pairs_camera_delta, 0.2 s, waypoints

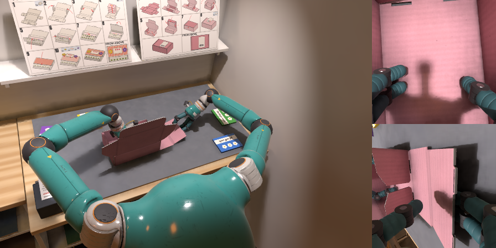R -51 19 1389, -75 66 9, 44 38 82, 27, tips 0 -23 145, 12 22 147, -12 22 147. L -257 95 1293, 18 57 80, 38 71 -59, 70, tips 0 44 146, 12 -43 147, -12 -43 146. Base. Camera 1024, 13 -71 -69

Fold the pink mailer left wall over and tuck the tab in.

R: position x=+1 y=+2 z=+3 rotation rx=+0.9 ry=+1.2 rz=-1.0 grip=-8 thumb thumb_x=+0 thumb_y=+3 thumb_z=+0 index index_x=+0 index_y=-5 index_z=+0 middle middle_x=+0 middle_y=-4 middle_z=+0 | L: position x=-1 y=+9 z=+7 rotation rx=-0.3 ry=-0.2 rz=+0.1 grip=+5 thumb thumb_x=+0 thumb_y=+3 thumb_z=+0 index index_x=+0 index_y=+0 index_z=+0 middle middle_x=+0 middle_y=-3 middle_z=+1 | base forward=+0 left=+0 turn_left=+0.0
